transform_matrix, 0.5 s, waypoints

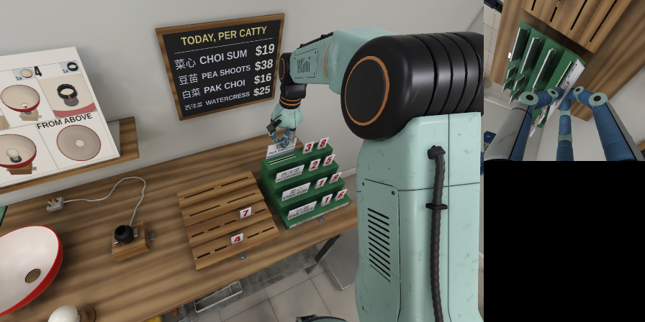R 542 -33 1042, -1 0 -100, 98 19 -1, 0, tips 0 -10 146, 7 5 145, -5 5 145. Base. Head -10 48. Camera 49 195 1535, 66 -12 -74, -18 -98 0
matrix: -0.195 0.981 -0.012 0.542 0.981 0.195 0.001 -0.033 0.003 -0.012 -1.000 1.042; gripper: 0.000; thumb: 0.000 -0.010 0.146; index: 0.007 0.005 0.145; middle: -0.005 0.005 0.145
base: 0.000 0.000 0.000
head: -0.181 0.840

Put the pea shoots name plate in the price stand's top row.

matrix: -0.194 0.981 -0.008 0.548 0.981 0.194 -0.005 -0.047 -0.004 -0.009 -1.000 1.021; gripper: 0.005; thumb: 0.000 0.005 0.137; index: -0.009 -0.005 0.134; middle: 0.011 -0.007 0.133
head: -0.181 0.842
